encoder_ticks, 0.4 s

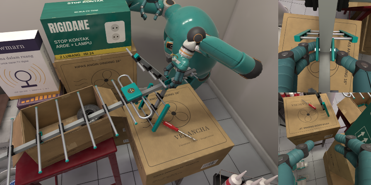R joints 116 32 -21 121 92 -98 122, 310 85 407, 21 70 -68, 98 -17 13, 39, tips 0 -29 145, 12 27 146, -12 27 147. L joints -44 85 99 121 -82 94 -61, 340 495 283, 45 13 -88, 16 -99 -6, 20, tips 0 19 144, 12 -19 146, -12 -18 146. Torso joints 416. Camera 611 1052 865, -16 -66 -73, -97 24 0
3366,2412,1808,3428,3090,931,3440,39,0,-29,145,12,27,146,-12,27,147,1546,3019,3171,3427,1115,3113,1359,20,0,19,144,12,-19,146,-12,-18,146,416

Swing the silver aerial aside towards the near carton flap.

3365,2412,1808,3428,3090,931,3440,39,0,-29,145,12,28,146,-12,27,147,1540,2988,3131,3261,1129,3081,1079,5,0,-10,129,12,4,137,-12,4,137,416
